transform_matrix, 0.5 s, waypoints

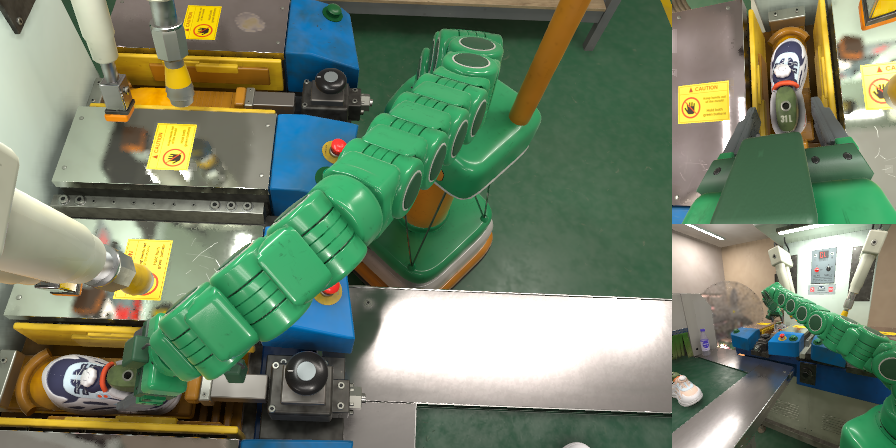R 939 144 235, 48 -39 -78, -64 -76 -1, 74. Camera 867 456 981, -35 -35 -87, -73 68 2
matrix: 0.591 -0.644 0.485 0.939 -0.509 -0.765 -0.395 0.144 0.625 -0.013 -0.780 0.235; gripper: 0.074

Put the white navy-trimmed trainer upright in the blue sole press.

matrix: 0.596 -0.645 0.478 0.879 -0.507 -0.764 -0.399 0.203 0.623 -0.004 -0.783 0.304; gripper: 0.094
